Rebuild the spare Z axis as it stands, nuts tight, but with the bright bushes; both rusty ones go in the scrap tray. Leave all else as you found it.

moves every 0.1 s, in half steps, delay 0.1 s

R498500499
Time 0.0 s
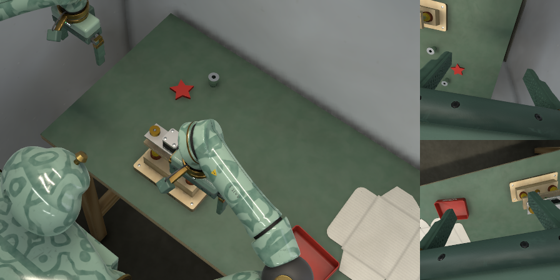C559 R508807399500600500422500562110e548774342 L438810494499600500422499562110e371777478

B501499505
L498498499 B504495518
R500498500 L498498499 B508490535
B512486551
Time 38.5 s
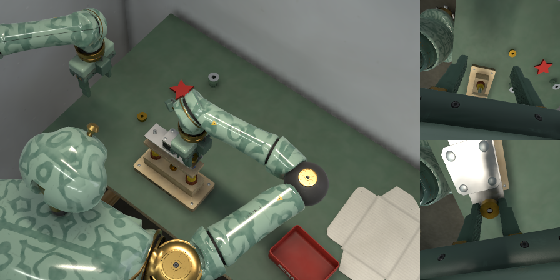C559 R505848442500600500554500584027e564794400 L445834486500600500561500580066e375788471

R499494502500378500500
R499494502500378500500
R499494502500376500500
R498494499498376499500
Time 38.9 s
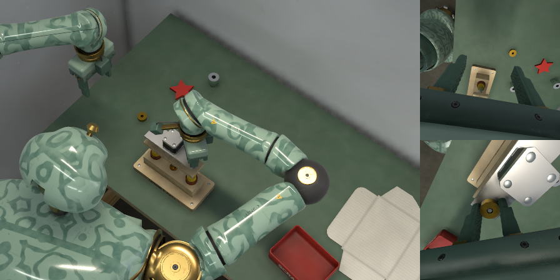C559 R505848442500600501468500595027e563790399 L445834486500600500561500579069e375789471

R498494499498376499500
R498494499498378499500
R500494500498386499510
R500494500498426499508
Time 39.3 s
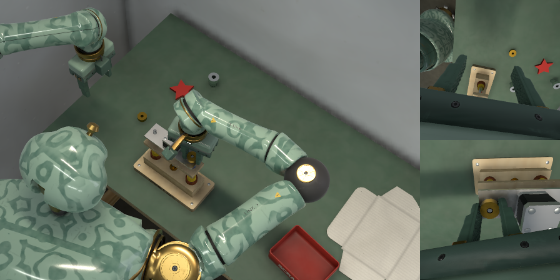C559 R505848442500600500406500534027e563787398 L445834486500600500561500579069e375789471

hold
R500500497500496500500 L501500498
R500500497500508500500
R498500499500550500500
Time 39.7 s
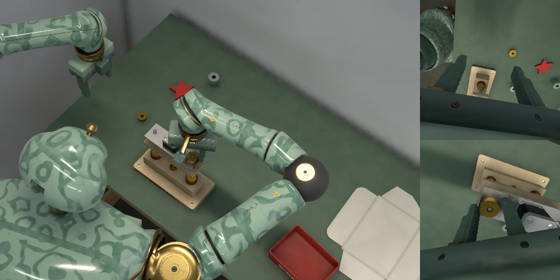C559 R505848442500600500401500513035e562785398 L445834486500600500561500579069e375789471

R498500499500596500500
R500500500500618500500
R501498498500622500500
R500498497500624500500
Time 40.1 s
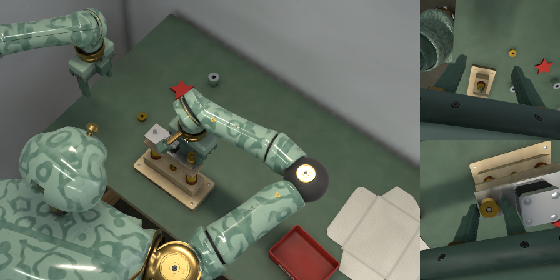C559 R505848442500600500431500572035e563787399 L445834486500600500561500579069e375789471

R498500499501624498500
R498500499501622498500
R500500500503624500500
R501500498502624501500
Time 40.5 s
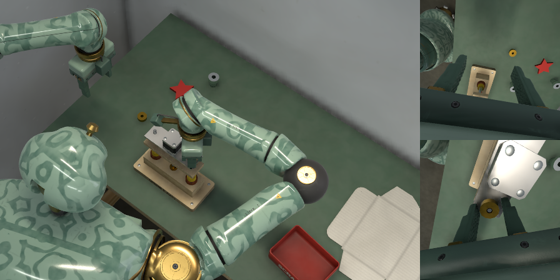C559 R505848442500600500524500597035e563792399 L445834486500600500561500579069e375789471

R501500498502624501500
R498498499500622500500
R498498499500622500500
R498498499500622500500
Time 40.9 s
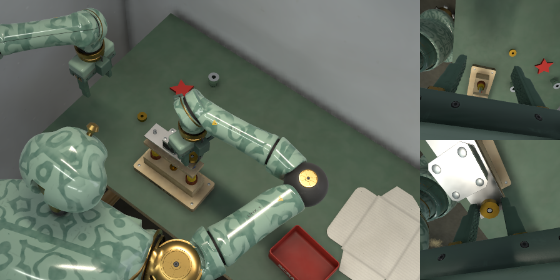C559 R505848442500600500591500542035e564796400 L445834486500600500561500579069e375789471

R500500497501622498500
R500500500501624498500
R500500500500624500500
R498500499500622500500
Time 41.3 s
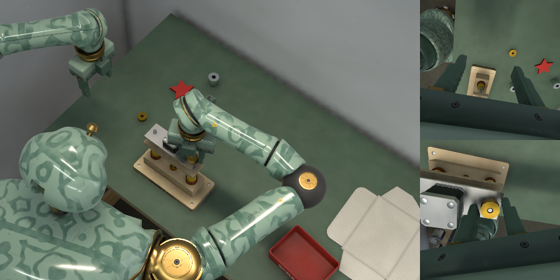C559 R505848442500600500594500465035e564799401 L445834486500600500561500579069e375789471

R500500497501622498500
R500500497501622498500
R498498499500622500500
R498498499500622500500
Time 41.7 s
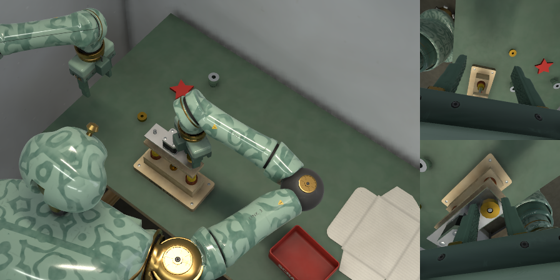C559 R505848442500600500521500402035e564806402 L445834486500600500561500579069e375789471

R498500499500624500500
R498500499500622500500
R500500497500614500465
R501500498501574498500
